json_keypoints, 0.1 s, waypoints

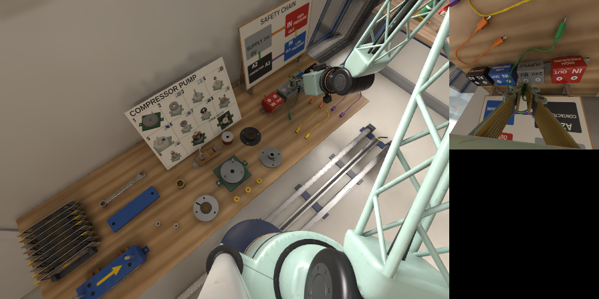R 779 209 101, 50 44 -74, -68 73 -3, 12. Base. Camera 34 234 840, 37 17 -92, 41 -91 0
{"arm": {"points": [718.4, 155.7, 190.4, 790.0, 197.0, 101.9, 768.1, 220.5, 101.0]}, "base": [0.0, 0.0, 0.000]}

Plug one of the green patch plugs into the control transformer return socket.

{"arm": {"points": [719.1, 156.5, 188.3, 786.4, 201.8, 99.4, 772.8, 216.5, 98.8]}, "base": [0.6, -0.3, 0.000]}
